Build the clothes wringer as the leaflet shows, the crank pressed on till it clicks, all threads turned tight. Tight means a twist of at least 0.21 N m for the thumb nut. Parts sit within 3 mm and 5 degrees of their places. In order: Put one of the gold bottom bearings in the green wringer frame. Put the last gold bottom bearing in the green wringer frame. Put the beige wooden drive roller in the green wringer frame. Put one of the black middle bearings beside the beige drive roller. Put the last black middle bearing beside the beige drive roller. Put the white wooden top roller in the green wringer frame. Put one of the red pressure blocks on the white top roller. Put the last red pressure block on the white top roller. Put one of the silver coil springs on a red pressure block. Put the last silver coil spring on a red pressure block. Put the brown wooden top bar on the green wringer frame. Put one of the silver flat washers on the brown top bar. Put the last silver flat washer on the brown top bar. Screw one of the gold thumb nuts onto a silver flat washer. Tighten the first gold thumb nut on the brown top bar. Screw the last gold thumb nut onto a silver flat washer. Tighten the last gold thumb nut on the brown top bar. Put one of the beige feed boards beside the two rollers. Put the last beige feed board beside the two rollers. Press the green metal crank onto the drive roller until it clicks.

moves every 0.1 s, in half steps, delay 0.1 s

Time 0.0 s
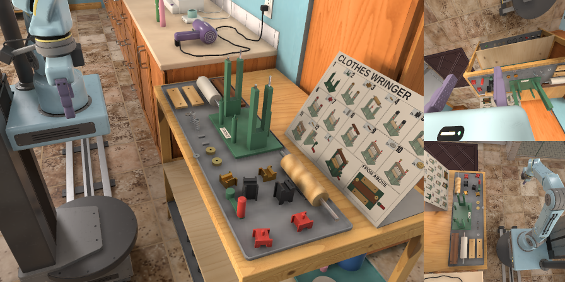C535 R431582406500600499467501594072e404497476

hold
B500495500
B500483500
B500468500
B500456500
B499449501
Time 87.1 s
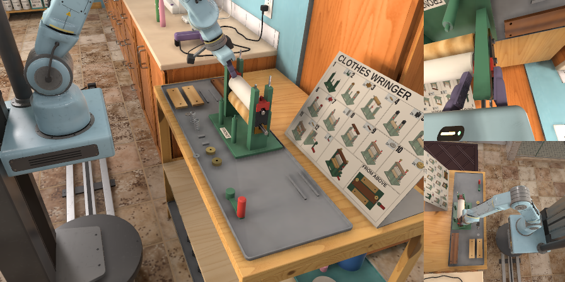C535 R518614511541590513466501594042e445508485

R478454497
R462430489499500502490
R439454483498500511500
R426502481495500518500
R435556482491500523500
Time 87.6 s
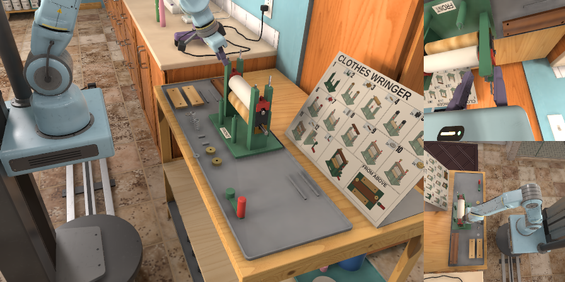C535 R509603509538592513466501594033e433501481

R447590488492500526500
R456608490491502528500
R455606489491502528500
R455602489492500526500
R461594490491500523500
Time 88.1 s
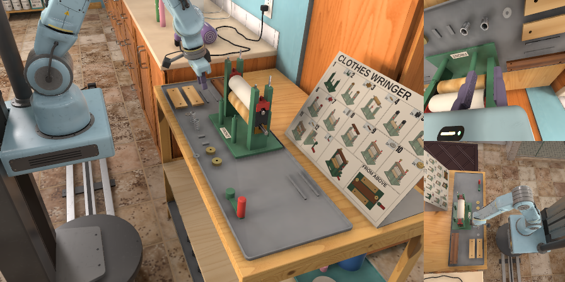C535 R494626506515599505467500594032e444508485

R468570493493502517500
R479546495497502512500
R491520496498500506500
R498506499
hold
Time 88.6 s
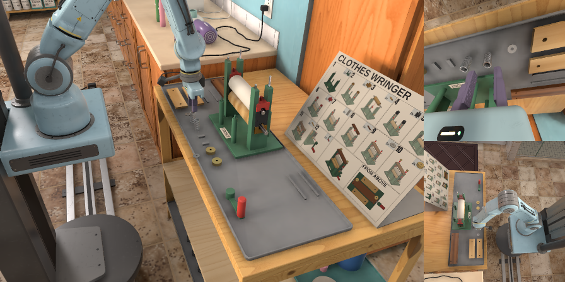C535 R487642504501600500468500595032e456517490

R500500500
R500502500
R501512498
R502524497
R502530497
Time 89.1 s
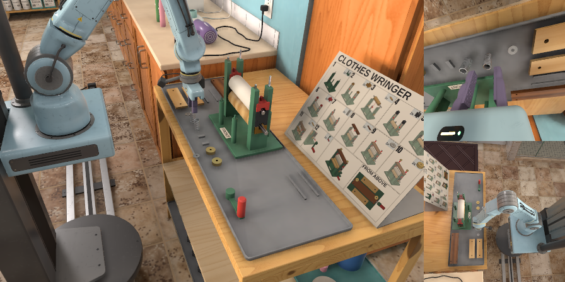C535 R487644504501600500468500595032e457518490

R499528497
R499520497
R501512498500500500479
R501506498
R501502498
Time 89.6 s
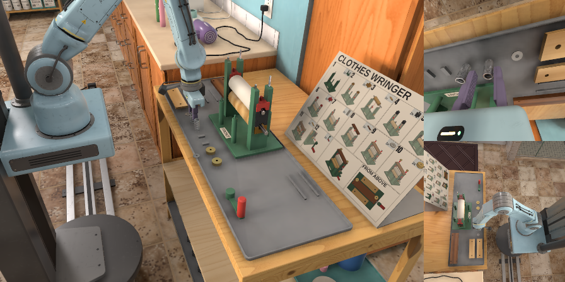C535 R487650503501600500467500595028e461522492

hold
hold
hold
hold
R501480498500500500490
R505460496
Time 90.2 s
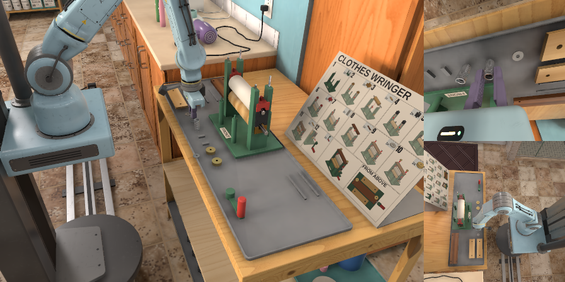C535 R487650503501600500467500595017e462522492

R518442484
R536430471
R549422460
R554422457
R556422456
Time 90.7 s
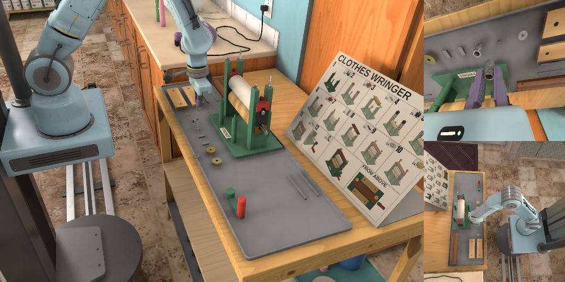C535 R494634497501600500467500595017e454513483

R556424456
R555424458
R556422456
R555422455
R555422455
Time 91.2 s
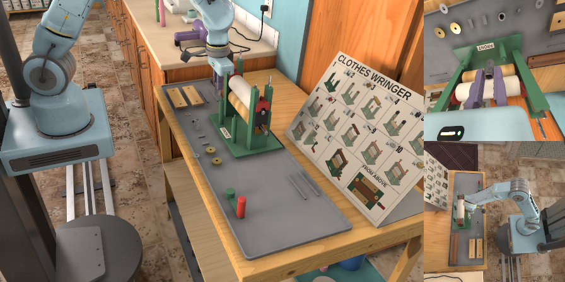C535 R509613485501600500467500595017e448508473

R555424458
R555426458
R556428456
R556438453
R555478455
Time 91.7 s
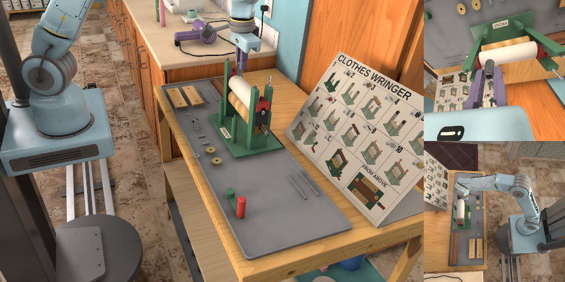C535 R524592473501600500467500595017e449509468

R554516457
R544534467
R529532479
R514518490
hold
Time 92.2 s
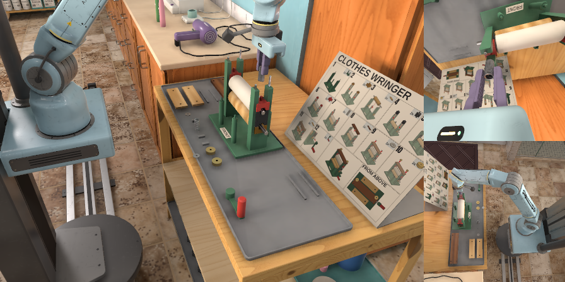C535 R536593463501600500467500595017e459516464

R498500499
hold
R500502500
R499510502
R499518502
